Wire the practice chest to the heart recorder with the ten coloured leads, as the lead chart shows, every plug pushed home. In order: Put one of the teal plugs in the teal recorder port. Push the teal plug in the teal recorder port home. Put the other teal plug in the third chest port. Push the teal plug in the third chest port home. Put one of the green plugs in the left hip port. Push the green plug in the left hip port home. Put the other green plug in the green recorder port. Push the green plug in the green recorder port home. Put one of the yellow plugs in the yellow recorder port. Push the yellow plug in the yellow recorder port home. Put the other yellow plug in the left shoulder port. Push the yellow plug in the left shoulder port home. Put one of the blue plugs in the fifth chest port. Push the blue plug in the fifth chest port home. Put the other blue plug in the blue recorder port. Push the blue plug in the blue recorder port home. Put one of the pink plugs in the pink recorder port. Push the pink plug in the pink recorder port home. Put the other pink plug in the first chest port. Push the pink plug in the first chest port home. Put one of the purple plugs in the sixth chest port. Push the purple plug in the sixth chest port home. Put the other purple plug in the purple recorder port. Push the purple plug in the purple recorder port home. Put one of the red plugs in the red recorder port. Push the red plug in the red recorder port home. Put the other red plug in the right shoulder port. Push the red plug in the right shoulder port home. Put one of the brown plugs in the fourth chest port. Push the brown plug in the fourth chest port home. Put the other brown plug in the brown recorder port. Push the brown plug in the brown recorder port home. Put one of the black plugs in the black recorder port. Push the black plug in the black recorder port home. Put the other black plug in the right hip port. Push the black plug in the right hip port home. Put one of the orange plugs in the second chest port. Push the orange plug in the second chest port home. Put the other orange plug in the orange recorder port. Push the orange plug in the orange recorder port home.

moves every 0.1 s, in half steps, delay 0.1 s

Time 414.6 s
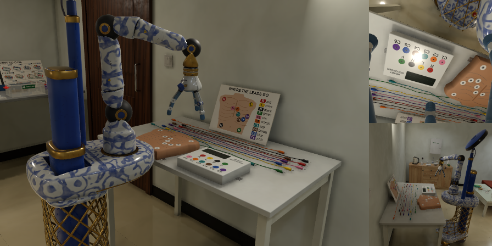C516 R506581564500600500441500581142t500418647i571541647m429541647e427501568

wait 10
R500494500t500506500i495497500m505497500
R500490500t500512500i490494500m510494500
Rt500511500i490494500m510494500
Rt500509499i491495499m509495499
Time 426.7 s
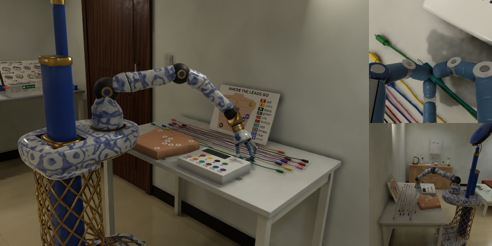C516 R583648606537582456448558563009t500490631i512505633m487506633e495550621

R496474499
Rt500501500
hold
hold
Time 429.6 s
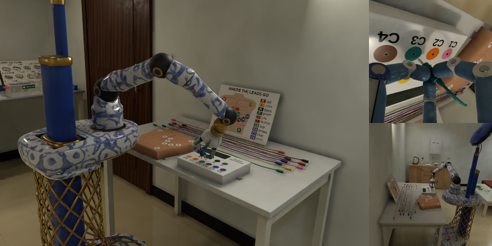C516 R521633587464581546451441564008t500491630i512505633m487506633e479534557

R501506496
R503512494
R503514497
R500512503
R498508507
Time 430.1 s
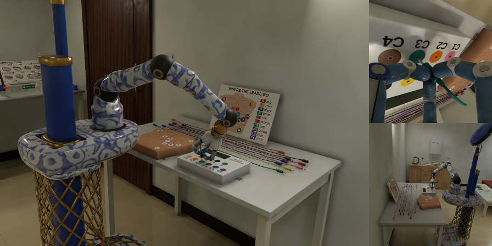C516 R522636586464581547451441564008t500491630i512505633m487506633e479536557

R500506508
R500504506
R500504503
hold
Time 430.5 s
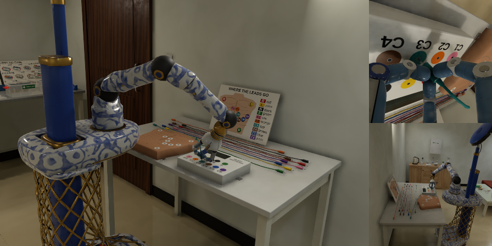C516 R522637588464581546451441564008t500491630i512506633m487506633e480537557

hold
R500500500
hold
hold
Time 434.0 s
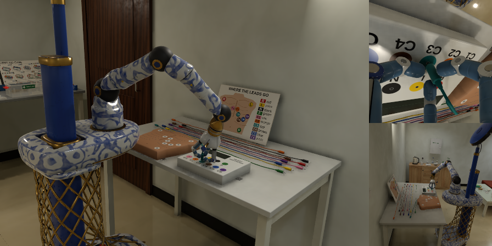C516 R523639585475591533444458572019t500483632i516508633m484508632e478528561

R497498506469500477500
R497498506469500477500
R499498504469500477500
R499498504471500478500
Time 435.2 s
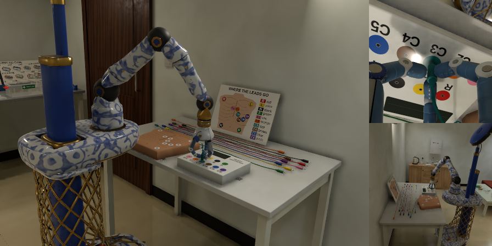C516 R523639586500600500439500579012t500487632i512507633m487507633e474511580

Rt500504501i501501500m500501500
Rt500499500i499500499m501500499
Rt500504496i489494493m510494493
Rt500510490i481489485m518489485
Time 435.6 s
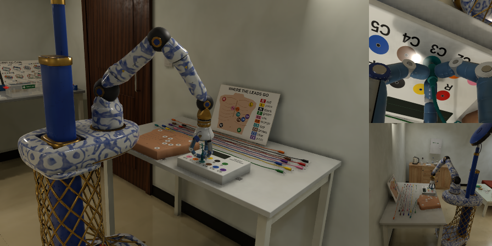C516 R523639586500600500439500579011t500490633i513507633m487508633e474511580

Rt500516487i478487479m523487479
Rt500515488i478488480m522489481
hold
R500500500
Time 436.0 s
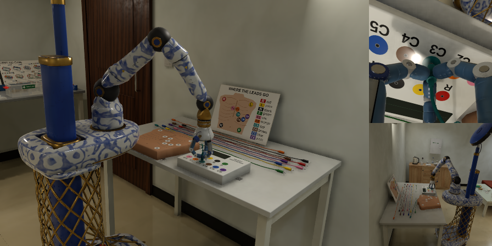C516 R523639586500600500439500579007t500490631i511506632m489505632e474511580

R500504500
R500508500
R501512499
R501516499
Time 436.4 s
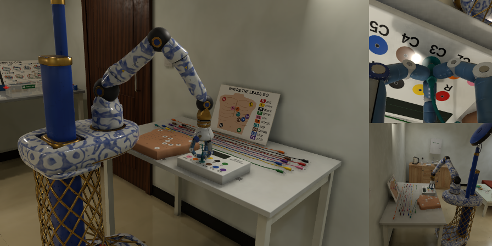C516 R523639586500600500439500579007t500490631i511506632m489506632e474511580

R500518500
R500520500
hold
hold
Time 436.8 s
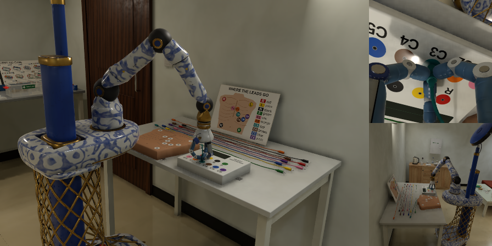C516 R523641586500600500439500579007t500490631i511506632m489506632e475512580

R501512501
Rt500511492i483490486m517491486
R501508501t500504497i493496496m507496496
R501504501t500499500i500500501m500500501
Rt500499500i501501500m499501500
Rt500498500i501501500m498501500
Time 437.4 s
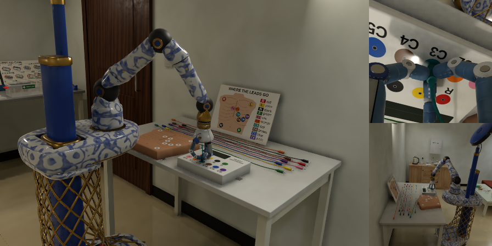C516 R523641586500600500439500579009t500489631i512506632m488506632e475512580

Rt500497500i501501500m498501500
R500500500t500493501i504503500m495503500
Rt500493501i505504500
hold
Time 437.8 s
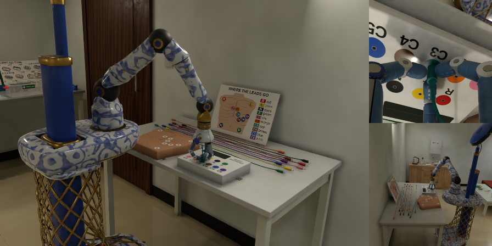C516 R523641586500600500439500579017t500484632i515508632m485508632e476513580

R500496500i502501501m499502501
R500476500
R500454500500502500500
R503432494499512499500t500499501i499500500
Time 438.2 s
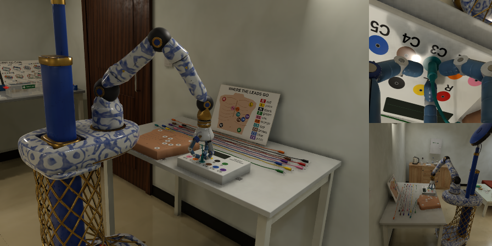C516 R523638586500600500439500579024t500481632i518510633m483510633e474511580

R506420494499526499500
R497428523499538499500
R484446555497544500500t500503500i497498500m502498500
R473464576497546500500t500505500i495497500m504497500
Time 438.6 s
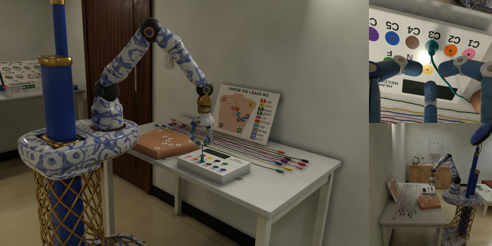C516 R523623589502600498458502591024t500480633i517510633m483510633e466503584

R468480587497546500500t500505500m504497500
R466490591496548499500t500501499i498499499m502499499
R466496597496548499500t500503498i495497497m505497497
R466500597497546500500t500500499i498499499m502499499
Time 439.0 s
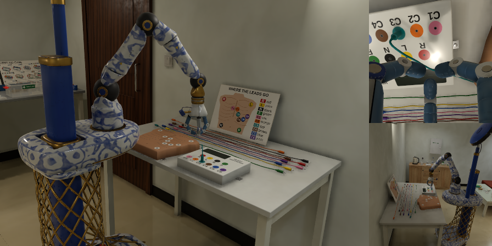C516 R515619608501600494492506600014t500484632i513508633m487507632e461497598

R465502596497546503500t500503499i496497498m504498498
R463500594497548503500t500505498i494496496m506497496
R465500596499548501500t500500501i500500501m500500501
R466500594499546501500i503502503m497502503
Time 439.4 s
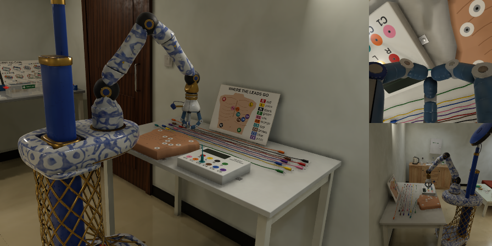C516 R508619628498600491527509596004t500489630i508504629m492505629e459496610

R466500594497546503500i505503503
R465500593497548503500
R463500594497548503500
R463500594497546503500
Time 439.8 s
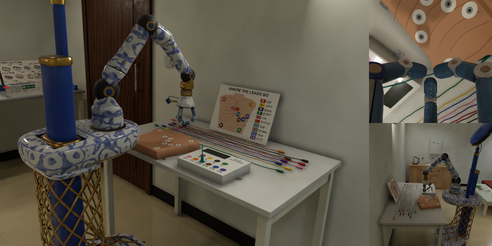C516 R500619649493599490559512580012t500486632i512507632m488507633e457497622

R466500594499546501500
R465500593500546503500
R465500593500548503500
R465500593499548504500
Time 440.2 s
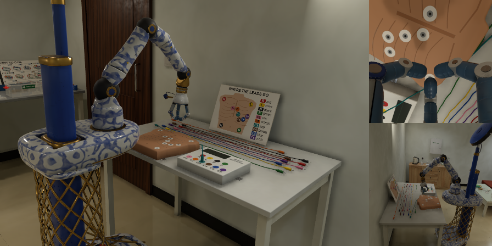C516 R492619669488599491583515554012t500486632i512507633m488507633e456501633

R465500593501546504500
R465500593501546504500
R465500593501546504500
R465500593501546504500
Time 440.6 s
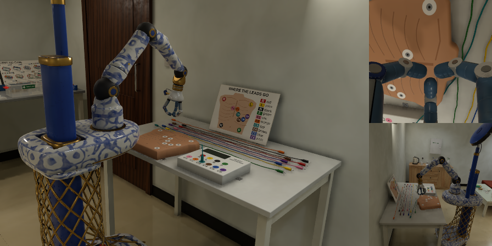C516 R484619690482598495596518522012t500486632i512507633m488507633e454505643

R465502593501548504500
R465506590503548503500
R466512589503546503500
R468520587503546503500
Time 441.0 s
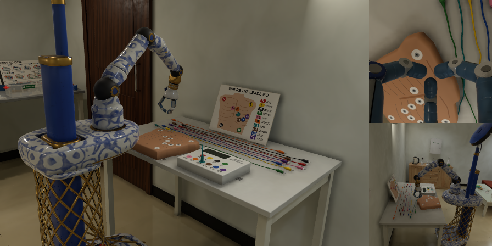C516 R476620710479598502597521487012t500486632i512507633m488507633e451511653

R468528584503548503500
R469538580504548504500
R471546579506546503500
R472552580506546503500
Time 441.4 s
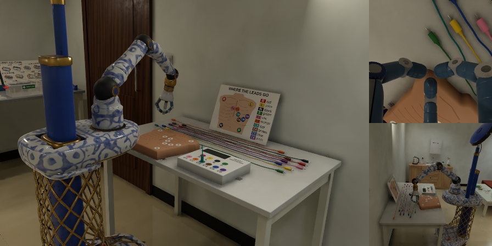C516 R469627729478597510586524454012t500486632i512507633m488507633e448520662

R471552579506546503500
R474548570504544501500
R478542561506538500500
R484534549506530500500
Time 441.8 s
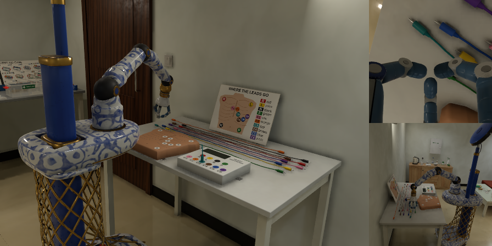C516 R462637745481596518566526429012t500486632i512507633m488507633e444531672

R490524535504522499500
R496512518503512500500
hold
R503500500501500499500
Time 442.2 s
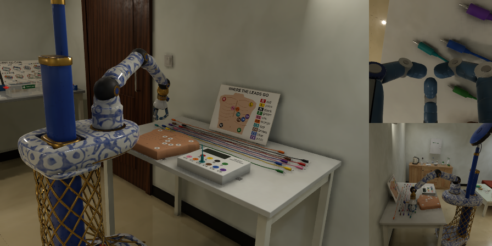C516 R460642751483596522555528421012t500486632i512507633m488507633e441537676

hold
R499502501
R494512511500498500500
R487524524501494499500
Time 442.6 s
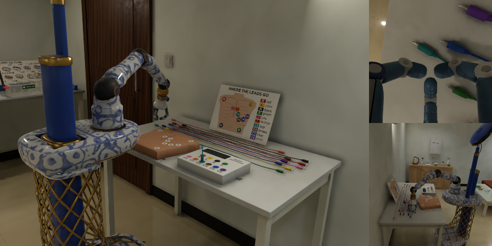C516 R460642752484596523556528422012t500486632i512507633m488507633e441538676

R485534531501492499500
R485536531501492499500
R488530520
R494522508500498500500
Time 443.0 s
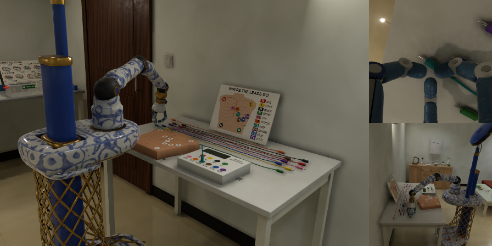C516 R457650758483596522560527425012t500486632i512507633m488507633e440547679

R500518500
R501516499
R499510499
R496502496
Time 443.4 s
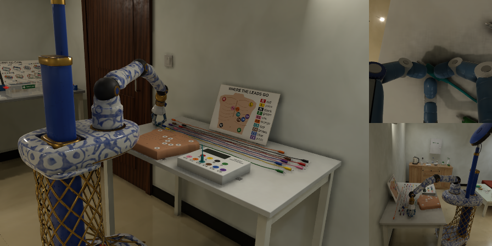C516 R457653758483596521560527425012t500486632i512507632m488507633e440551680

R486502488
R478502483
R475500480i499501501
R478500480501500501500t500497500i502503501m498502499
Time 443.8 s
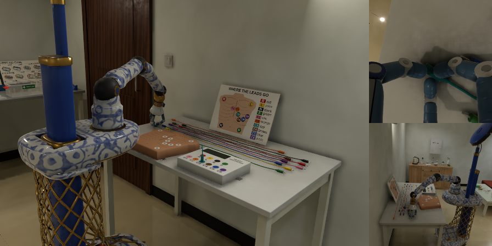C516 R453653756483596522560528425012t500486632i513506632m487507633e439548680

R487502487510500507500t500494500i505505501m494504499
R497504494518500516500i506506501m495503499
R504502496521500519500i504503500m497502500
R503500497524500519500i501500500
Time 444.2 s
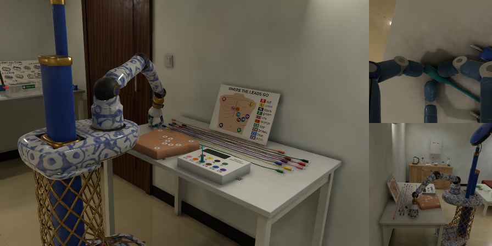C516 R451654754477592530558538428024t500480632i517511633m483510632e443543677

R503502497524500519500
R503502497521500519500
R504500499514500512500m500500501
hold
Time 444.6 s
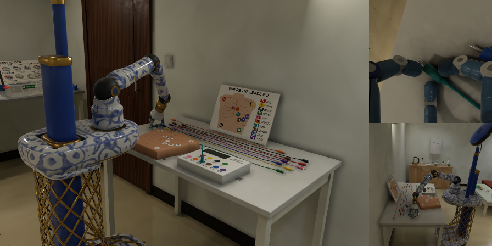C516 R451654754467584543553554435024t500480632i517510633m483510632e457544671

hold
hold
R500504500501492501500t500505500i495497500m504498500
R499504501501484501500
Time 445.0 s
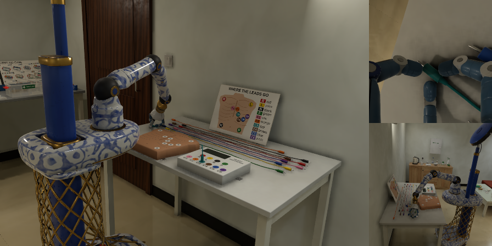C516 R451653754465582545552557436024t500480632i517510633m483509633e459544669

R500506503500488500500m505499500
R501508501t500504500i495497500m505499500
Rt500504500i495498500m505499500
R501504501t500499500i499501500m502501500
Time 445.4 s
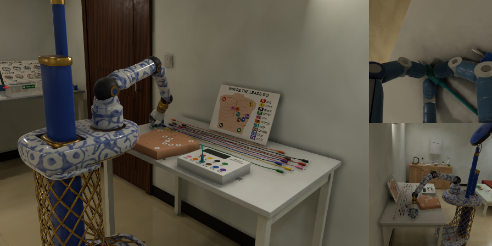C516 R451654754462582542556557440013t500485633i513506633m487506632e459547670

R500498500t500501498i497499497m503500498
R500488500t500502498i495498496m505499497
R501470496t500503498i494498496m505499497
R503460492t500503499i494498496m506498496
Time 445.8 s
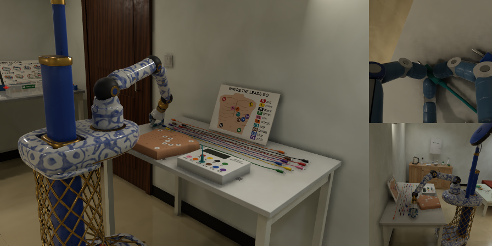C516 R451652754462582542556557440011t500486631i512505632m487506632e459546670

R503456492
R502460493
R500476494i493498496
hold
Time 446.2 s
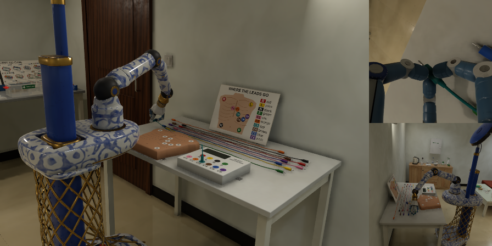C516 R451643752462582543556557440009t500488630i512505632m487506632e459538667

hold
R506486483494500497500
R512472463489500491500
R515460444485500484500m507499496
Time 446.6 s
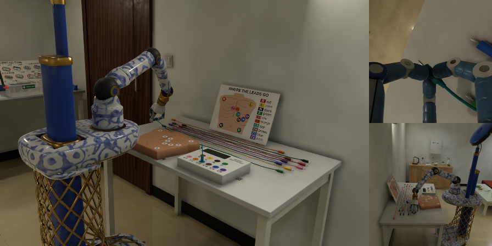C516 R452641749463584540557555439009t500488630i512505632m487505632e458536667

R519452431479498481500
R524444421476498478500
R525442417475498477500
R525446414472500477500
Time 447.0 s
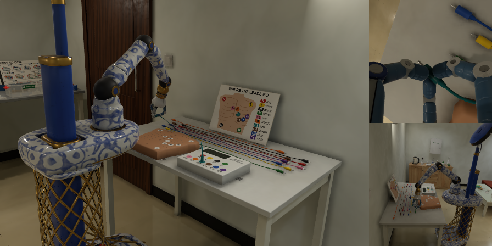C516 R457631733476593528564537433009t500488630i512505632m487505632e449520662

R525452411472500477500i493499496
R527462407472498477500
R528472403471498476500
R530484401472500474500e461470480
